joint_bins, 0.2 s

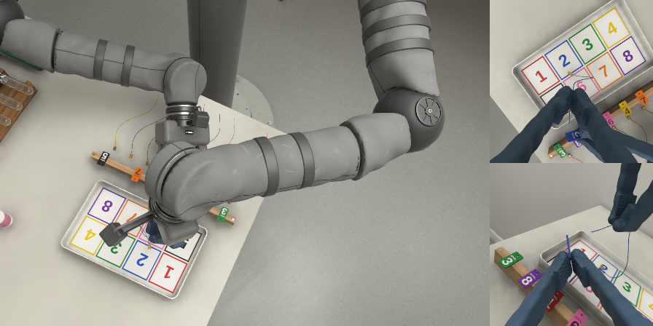R joints 61 14 -108 108 8 -95 -84, 530 104 871, 90 33 -29, 44 -74 51, 0. L joints 75 30 -76 91 -135 99 -22, 600 81 928, 16 -20 -97, -77 -64 0, 0. Camera 691 195 1669, -33 -1 -94, -29 95 9

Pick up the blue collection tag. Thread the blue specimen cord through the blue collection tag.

128 128 128 128 128 128 128 0 128 128 128 128 128 128 128 0
